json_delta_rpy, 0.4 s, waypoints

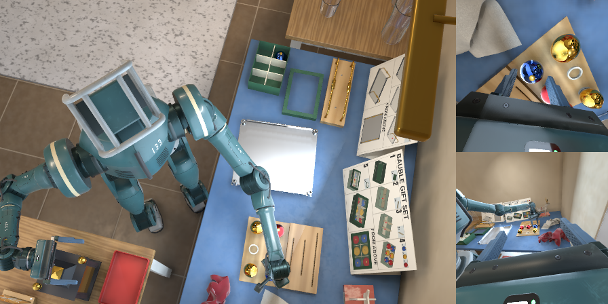R 311 -301 406, 48 88 -7, 88 -48 6, 110. L 594 252 70, 0 -1 -100, -100 -7 0, 60. Base. Camera 623 63 1802, -29 14 -95, 44 90 0

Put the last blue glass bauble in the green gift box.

{"right": {"position": {"x": -0.1, "y": -0.1, "z": -0.1}}, "left": {"position": {"x": 0.0, "y": 0.0, "z": -14.0}, "rotation": {"roll": -0.2, "pitch": 0.5, "yaw": 0.4}}, "base": {"forward": -0.4, "left": 0.3, "turn_left": 0.0}}
